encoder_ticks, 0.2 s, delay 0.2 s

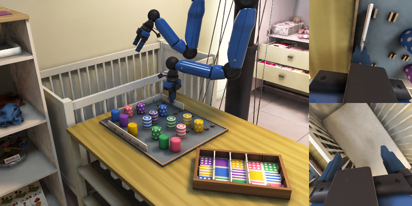R joints 29 -1 143 0 -111 -18, 405 -395 1050, 46 -25 -85, -23 -96 16, 94. L joints -41 0 100 0 -100 145, 349 -21 810, 0 0 -100, 97 24 0, 3. Torso joints 711. Base. Camera 1108 1369 1555, -38 -82 -43, -90 43 -3
2378,2038,3678,2049,785,1846,94,1577,2051,3189,2047,907,3700,3,711,0,0,2048

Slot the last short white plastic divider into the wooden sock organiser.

2377,2038,3679,2049,784,1846,94,1659,2009,3348,2053,788,3591,0,711,0,0,2048
